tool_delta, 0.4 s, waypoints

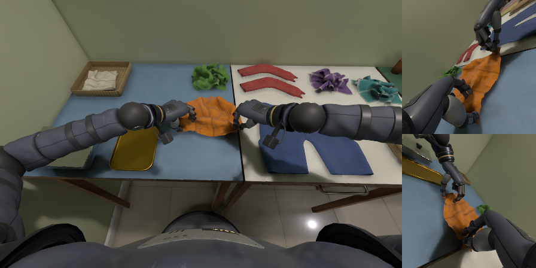R 129 463 334, -18 97 18, -68 -26 69, 0, tips 15 39 125, 25 49 125, 7 51 127, -10 43 56, -22 42 51. L -56 493 363, 18 97 18, -69 26 -68, 40, tips 15 -19 124, 24 -74 125, 6 -74 125, -10 -40 66, -21 -39 59. Base. Head 0 57. Camera 516, 0 84 54, 100 0 0

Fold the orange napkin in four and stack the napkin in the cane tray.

R499500499t502520493i496491496m499490494r500500500l501499500 L504509500500500500501t500501500i500500500m500499500r500500500l500500500 B500500500 E500498
